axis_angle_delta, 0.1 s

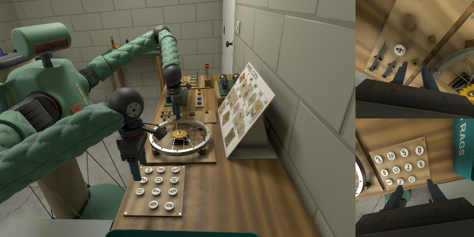R 583 -465 128, 0 0 -100, 1 -100 0, 62. L 634 30 42, 0 0 -100, 40 -92 0, 38. Base. Camera 779 -947 559, -13 87 -48, 99 10 -8

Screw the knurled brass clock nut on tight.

right position: 0.0 0.0 0.0; rotation: -0.38 -0.92 0.03 0.1
left position: -0.1 0.0 -0.4; rotation: -0.31 -0.85 -0.43 0.1
base: 0.0 0.0 0.0
